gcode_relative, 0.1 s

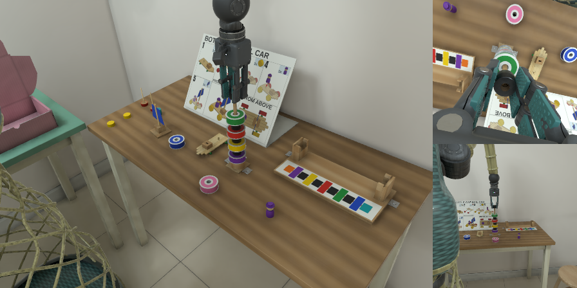R 554 -524 267, -1 0 -100, 26 96 0, 27. Camera -153 -947 721, 65 46 -61, 53 -85 -7

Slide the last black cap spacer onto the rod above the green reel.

G91 G1 X-0.9 Y-0.2 Z-13.3 A0.0 B0.0 C0.0 S24.8
